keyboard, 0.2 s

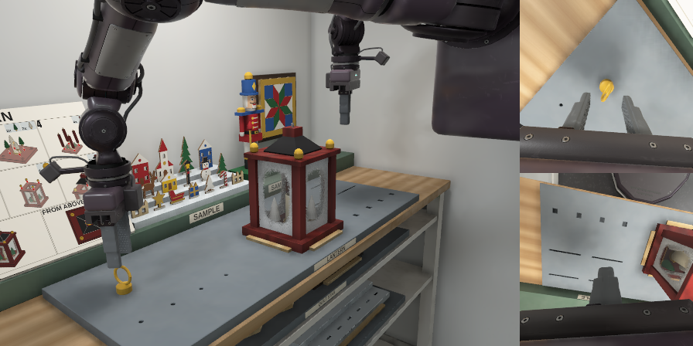R 204 150 1055, 0 100 0, -42 0 -91, 0. L -241 301 651, 1 100 0, 0 0 100, 44. Base. Camera 391, -1 26 97, 100 3 0

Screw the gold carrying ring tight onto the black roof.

L> f2
